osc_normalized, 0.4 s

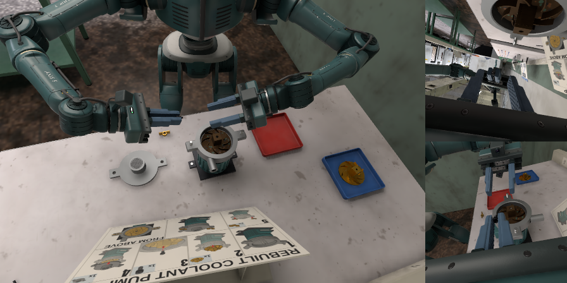R 466 -79 228, -23 90 -36, 97 25 1, 9. L 459 17 229, 6 -94 -34, 100 6 0, 42. Base. Camera 808 -43 705, -49 9 -86, 6 100 7

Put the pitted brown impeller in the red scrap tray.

[0.075, -0.202, -0.039, -0.497, -0.195, 0.337, 0.88, 0.036, 0.016, -0.091, 0.623, 0.055, 0.090, 0.23, 0.000, 0.000, 0.000]
